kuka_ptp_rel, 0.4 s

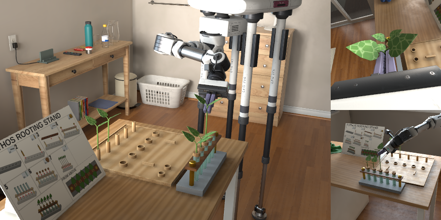R joints 2 104 -92 95 55 -67 -104, 763 471 267, 69 38 -62, 48 -88 0, 3. Torso joints 649. Base. Camera 1785 1392 775, -62 -70 -35, -75 66 2

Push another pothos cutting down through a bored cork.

PTP_REL {A1 -0.05, A2 -1.08, A3 -0.89, A4 0.35, A5 -1.46, A6 0.36, A7 0.87}
GRIP(0.2)
